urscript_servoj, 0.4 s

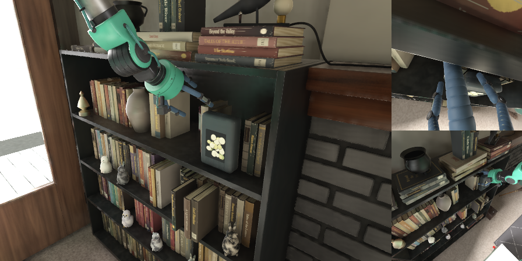R joints 20 2 41 106 -37 -30 -38, 779 -182 510, 85 1 -53, 47 -50 73, 110. Torso joints 241. Camera 162 -711 715, 71 61 -36, 65 -76 1
servoj([0.3540, 0.0368, 0.7138, 1.8484, -0.6456, -0.5271, -0.6690])
rq_move(36)
set_torso([0.241])

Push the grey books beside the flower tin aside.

servoj([0.3323, 0.1153, 0.7541, 1.7457, -0.5664, -0.6068, -0.7390])
rq_move(46)
